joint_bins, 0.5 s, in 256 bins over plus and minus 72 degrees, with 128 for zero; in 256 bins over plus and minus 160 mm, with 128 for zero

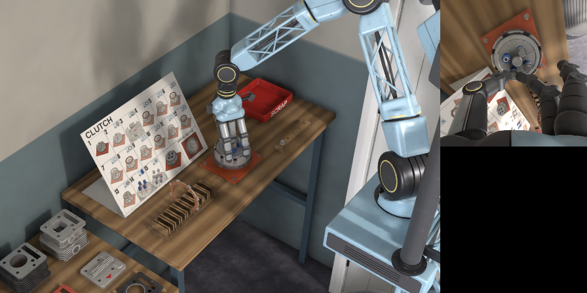R joints 33 37 50 111 -37 50 -117, 667 51 113, 1 0 -100, -89 46 -1, 7, tips 0 -17 175, 30 95 176, 0 14 176, -30 95 176. Torso joints 487. Base. Camera -359 1367 1486, 48 -60 -65, -78 -63 1

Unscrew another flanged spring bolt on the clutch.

119 122 115 128 139 124 172 16 128 126 128 128 136 124 128 130 128 128 135 125 128 128 128 128
